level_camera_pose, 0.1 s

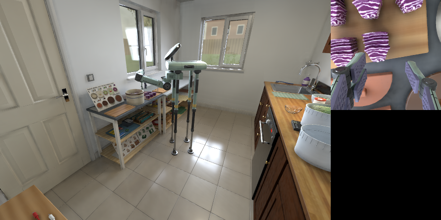R -330 550 2061, 5 100 -5, -64 0 -77, 59. Base. Camera 1467, 0 41 91, 100 1 0
R418637765505600495436500423059 B500500500

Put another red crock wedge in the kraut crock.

R419640769508600495443500418059
